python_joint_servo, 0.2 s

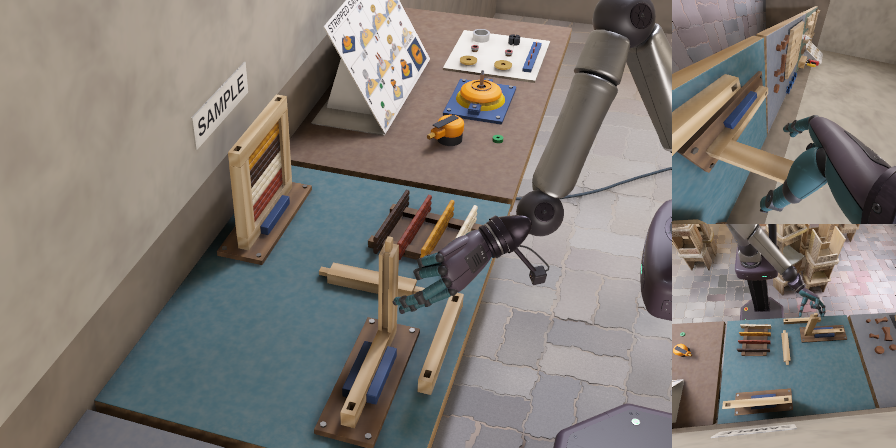R joints 4 36 51 119 22 -37 -113, 516 333 1004, 87 -3 -48, 4 100 2, 96, tips 15 -12 123, 24 106 124, 6 106 125, -10 40 66, -22 39 59. Torso joints 668. Base. Camera 221 1467 1999, 29 -75 -60, -94 -34 -2
arm.servo_j([0.062, 0.635, 0.899, 2.072, 0.376, -0.642, -1.977])
arm.gripper.move(0.096)
arm.move_thumb(0.015, -0.012, 0.123)
arm.move_index(0.024, 0.106, 0.124)
arm.move_middle(0.006, 0.106, 0.125)
arm.move_ring(-0.010, 0.040, 0.066)
arm.move_little(-0.022, 0.039, 0.059)
torso.move(0.668)
base.move(0.000, 0.000, 0.000)

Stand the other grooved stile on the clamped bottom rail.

arm.servo_j([0.076, 0.603, 0.907, 2.067, 0.404, -0.593, -1.973])
arm.move_thumb(0.015, -0.003, 0.124)
arm.move_index(0.024, 0.101, 0.125)
arm.move_middle(0.006, 0.101, 0.125)
arm.move_ring(-0.010, 0.040, 0.065)
arm.move_little(-0.021, 0.038, 0.059)
